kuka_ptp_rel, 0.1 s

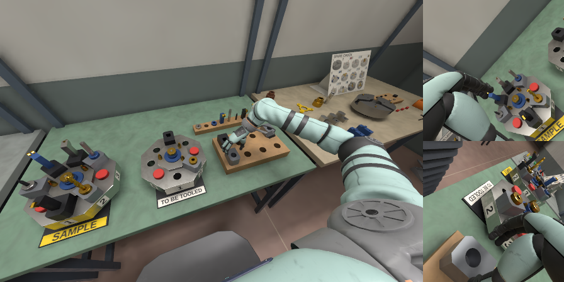R joints 39 66 -37 101 129 -84 -35, 428 -251 961, 0 0 -100, 0 100 0, 56, tips 13 5 105, 20 73 105, 5 74 105. L joints 73 140 -33 137 147 -79 55, 270 329 1275, 0 0 -100, -100 0 0, 81, tips 13 10 103, 18 -89 104, 3 -90 105. Torso joints 304. Base. Head -19 44. Camera 103 -27 1433, 63 -23 -74, -33 -95 2

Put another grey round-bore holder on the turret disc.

R: PTP_REL {A1 -0.37, A2 -0.38, A3 -0.09, A4 -0.28, A5 -0.51, A6 0.28, A7 -0.44}
